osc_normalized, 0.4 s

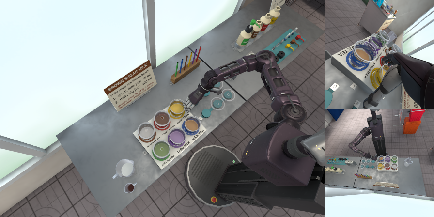R 442 -118 187, 0 0 -100, 21 98 0, 81, tips 13 -20 99, 18 98 99, 4 99 100, -11 98 97, -23 95 80. Base. Camera 362 353 1186, 20 -32 -93, -82 -57 2

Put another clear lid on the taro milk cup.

[-0.246, -0.368, -0.039, -0.009, 0.006, 0.432, -1.00, 0.000, 0.000, 0.000, 0.000, 0.000, 0.000, 0.000, 0.000, 0.000, 0.000, 0.000, 0.000, 0.000, 0.000, 0.000, 0.000, 0.000, 0.000]
